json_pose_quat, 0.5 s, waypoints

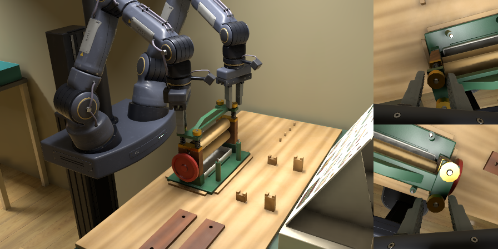R 401 -125 205, 1 0 -100, 43 -90 0, 36. L 452 105 203, 0 0 -100, -34 -94 0, 33. Base. Camera 995 -989 691, -50 76 -42, 84 54 -5
{"right": {"position": [0.401, -0.125, 0.205], "rotation": [0.000, -0.975, -0.222, -0.003], "gripper": 0.036}, "left": {"position": [0.452, 0.105, 0.203], "rotation": [0.002, 0.985, -0.170, -0.001], "gripper": 0.033}, "base": [0.000, 0.000, 0.000]}

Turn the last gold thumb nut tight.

{"right": {"position": [0.402, -0.125, 0.205], "rotation": [0.001, -0.892, -0.452, -0.002]}, "left": {"position": [0.452, 0.106, 0.203], "rotation": [0.003, 0.997, 0.074, -0.001], "gripper": 0.036}}
